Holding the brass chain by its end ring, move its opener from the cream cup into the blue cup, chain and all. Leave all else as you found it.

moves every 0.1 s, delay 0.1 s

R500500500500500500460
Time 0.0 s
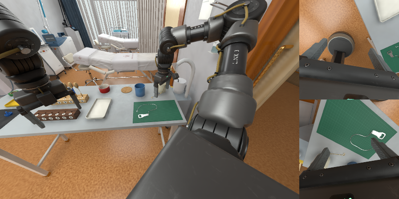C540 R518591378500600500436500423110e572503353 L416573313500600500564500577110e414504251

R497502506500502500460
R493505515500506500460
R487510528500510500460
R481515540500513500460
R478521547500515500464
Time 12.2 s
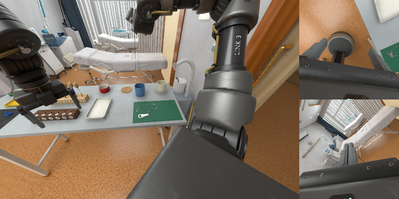C540 R480505421477504597579560517001e556487345 L416573313500600500564500577110e414504251

hold
hold
hold
hold
hold
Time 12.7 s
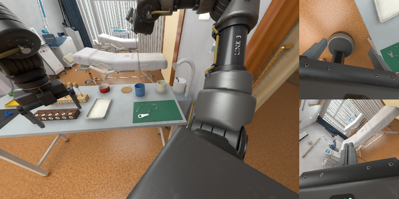C540 R480505421477504597579560517001e556487345 L416573313500600500564500577110e414504251

hold
hold
hold
hold
hold
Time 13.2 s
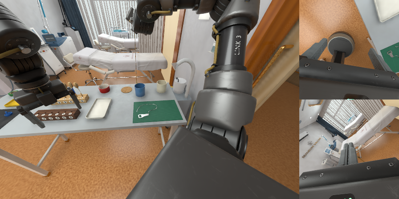C540 R480505421477504597579560517001e556487345 L416573313500600500564500577110e414504251

hold
hold
hold
hold
hold
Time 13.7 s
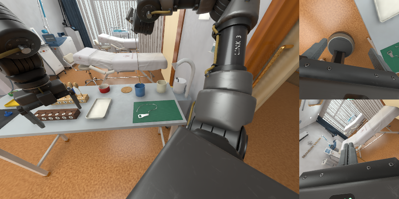C540 R480505421477504597579560517001e556487345 L416573313500600500564500577110e414504251

hold
hold
R500506500
R500513500
R500520500
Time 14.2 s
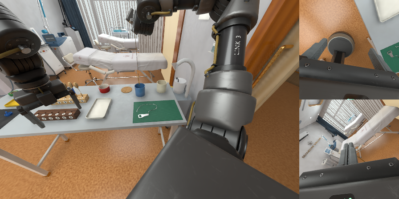C540 R480507421477503597579559517001e556487345 L416573313500600500564500577110e414504251

R500525500
R500536500
R500548500
R500561500
R500570501499500500500
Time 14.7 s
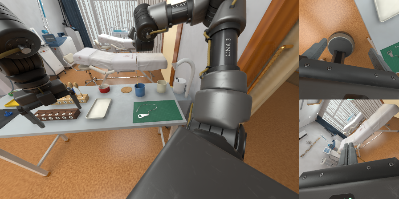C540 R480524421477503597578560517001e552491350 L416573313500600500564500577110e414504251

R499575501495500499500
R499575501490500497500
R500568501481500495500
R501559502473500493500
R500551501468500493500 L501499499
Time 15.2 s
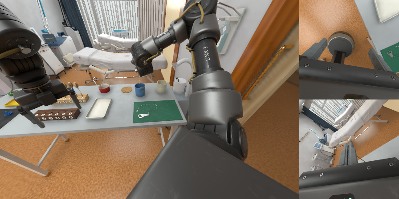C540 R480560422478522595581558506001e541501359 L416573313500600500564500577110e414504251

R499548499467499493500e514514508
R497548498467499493500e505515509
R497550498467499492500
R498549498468500492500
R499547497468500493500
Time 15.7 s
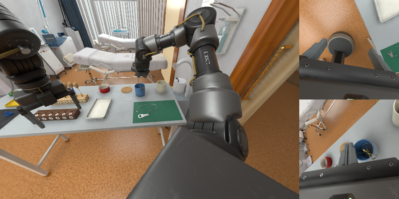C540 R479585422484572568588541477001e545508363 L415574313500600500564500577110e414504251

R500546496468500493500
R500546496468500493500
R499544499469500493500
R499541501471500493500
R499536499476500495500
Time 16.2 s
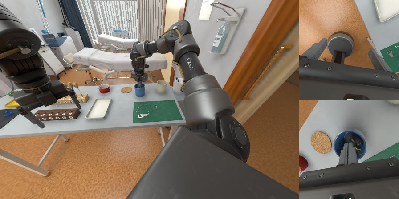C540 R479608421495598521592513462001e530517368 L415573313500600500564500577110e413504251

R503542497482500495500
R505548501489500496500
R500508508499500500500
R503508510500501500500
R505508510
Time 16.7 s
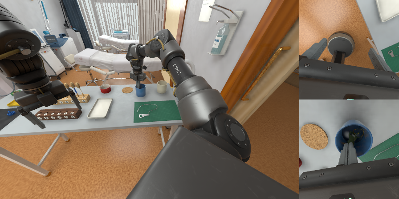C539 R476609422497600503592504462001e516524371 L416574314500600501564499577110e414505254

L502498501
R504510498
R501510500
R502509503
R503507503 L501501504
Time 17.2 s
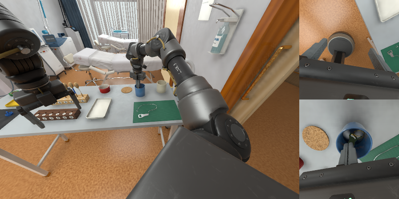C539 R476608422496600503592505462001e516523369 L415573313500600500564500577110e414504252

hold
R503506501
R502505501
R502504501
R502503501
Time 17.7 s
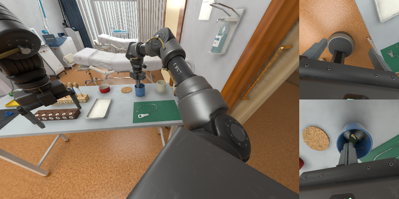C540 R476608421496600503592505462001e515523368 L416573313500600500564500577110e414505252

R502502501 L500500501
R501501500
hold
R501502500
hold
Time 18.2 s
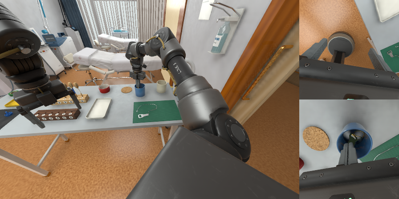C540 R476608421496600503592505462001e515522368 L415573313500600500564500577110e414504251

hold
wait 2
R502497500500500499500
R503494501
R509493502499500498500
R514496503498500497500
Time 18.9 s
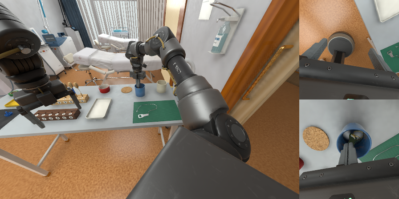C540 R476607421497600503592504462001e515522367 L415573313500600500564500577110e414504251

R514503503
R510512502499500498500
R506520501
R502524500
R500524500
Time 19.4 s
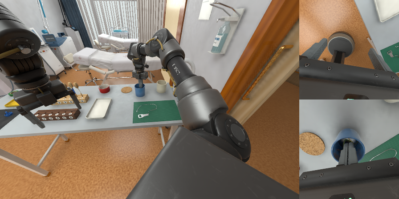C540 R481610422501600500592500462001e515524368 L415573313500600500564500577110e414504251

R500522499
R500517499
R500512500
R500506500
hold
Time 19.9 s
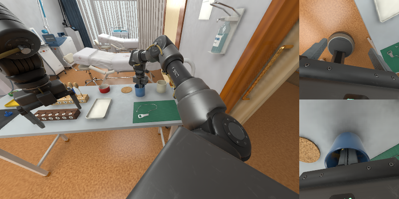C540 R482620422501600500593499462001e515529370 L415573313500600500564500577110e414504251

hold
hold
R500499500500500500514
hold
hold
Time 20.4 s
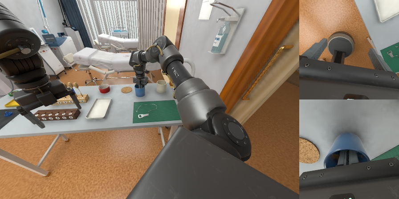C540 R482620422501600500592500462011e515530370 L415573313500600500564500577110e414504251

hold
R500498500
R500490500
R499480499
R498465498
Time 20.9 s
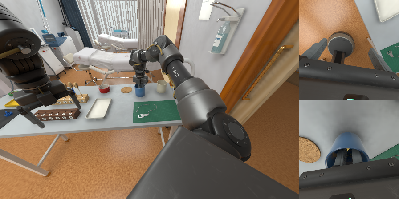C540 R482618422501600500592500462015e515529369 L415574313500600500564500577110e414504251

R498455498
R497454498
R496461497500500500540e492488494
R496468498500500500540e490504499
R498474498500500500540e487516503
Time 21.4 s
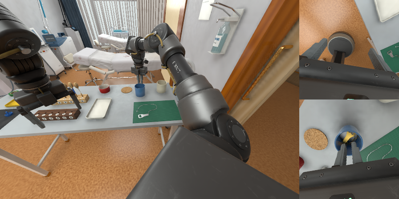C540 R480598422500600501593500462015e513519366 L415574313500600500564500577110e414505251

R501486497499500499540e489515502
R502496497499500499540
R500501498499500499530
R500500499
R500500500500500500500
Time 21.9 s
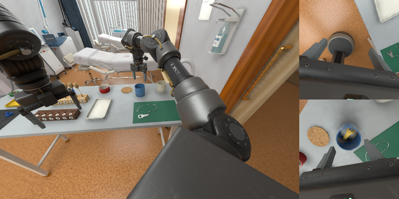C540 R480593421501600500592499462078e510524366 L415574313500600500564500577110e413505251

R500500500
hold
hold
hold
hold
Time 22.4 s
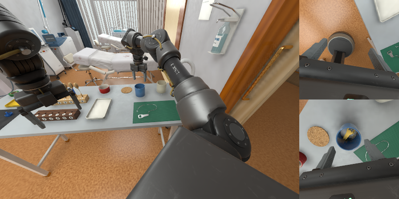C540 R480593421500600500592500462078e510524366 L415574313500600500564500577110e413505251

hold
hold
hold
hold
hold
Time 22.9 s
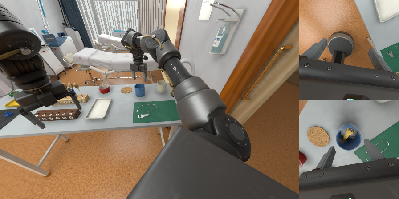C540 R480593421500600500592500462078e510524366 L415574313500600500564500577110e413505251

done
